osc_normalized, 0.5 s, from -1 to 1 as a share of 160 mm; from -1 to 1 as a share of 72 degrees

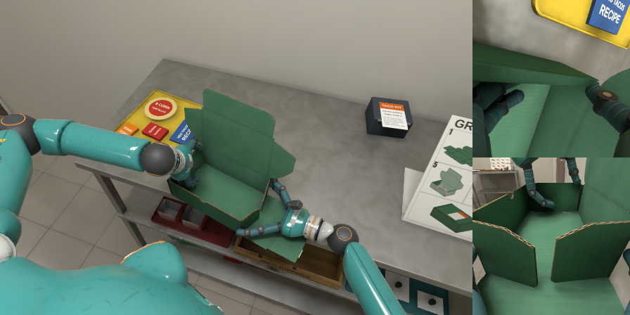R 430 -65 903, 15 98 -15, 99 -15 4, 126, tips 0 -88 138, 12 87 138, -12 85 139. L 486 135 920, 58 -1 -81, 81 11 58, 67, tips 0 46 145, 12 -38 146, -12 -38 147. Base. Camera 25 -158 1633, 58 21 -79, 34 -94 0

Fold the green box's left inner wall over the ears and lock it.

[0.005, 0.004, 0.000, 0.000, 0.000, 0.000, -1.00, 0.000, 0.006, 0.006, 0.000, 0.000, 0.000, 0.000, 0.000, 0.000, -0.001, -0.001, -0.006, 0.000, 0.000, 0.000, 0.19, 0.000, -0.063, -0.001, 0.000, 0.000, 0.000, 0.000, 0.000, 0.000, 0.000, 0.000, 0.000]
